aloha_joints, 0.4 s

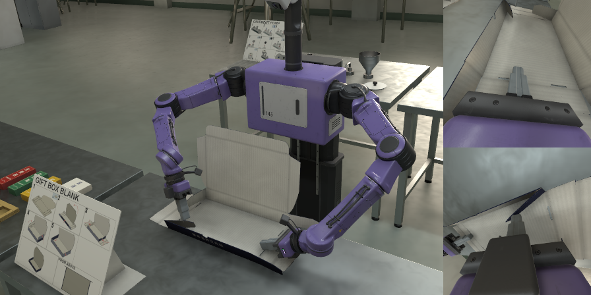R joints 74 45 92 92 -74 -73 79, 553 -139 856, 13 32 -94, -20 -92 -34, 0. L joints 77 52 63 81 9 -56 75, 502 154 819, 3 -90 -43, -100 -3 -2, 0. Torso joints 758. Base. Camera 1508 856 1776, -69 -58 -44, -61 79 -8
[1.338, 0.910, 1.107, 1.420, 0.160, -0.983, 1.313, 0.00, 1.285, 0.783, 1.604, 1.611, -1.297, -1.280, 1.387, 0.00, 0.758, 0.000, 0.000, 0.000]

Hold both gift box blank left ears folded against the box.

[1.334, 0.891, 1.091, 1.403, 0.142, -0.970, 1.319, 0.00, 1.302, 0.967, 1.627, 1.796, -1.104, -1.213, 1.669, 0.35, 0.757, 0.000, 0.000, 0.000]
